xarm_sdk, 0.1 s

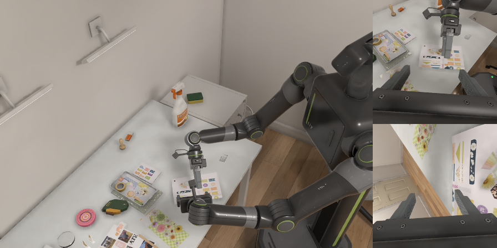R 590 -100 147, 7 78 -62, -6 -62 -79, 80. L 643 27 261, -7 -76 -64, -100 9 0, 100. Camera 813 809 1436, -14 -70 -70, -98 21 -2
right.set_servo_cartesian([589.5, -99.5, 146.8, -128.2, 0.2, -5.1])
right.set_gripper_position(615)
left.set_servo_cartesian([643.5, 26.5, 261.1, 179.8, -50.1, -94.7])
left.set_gripper_position(773)

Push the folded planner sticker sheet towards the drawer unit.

right.set_servo_cartesian([590.6, -92.9, 127.8, -128.3, 0.1, -5.2])
left.set_servo_cartesian([643.5, 26.4, 261.2, 179.8, -50.0, -94.8])
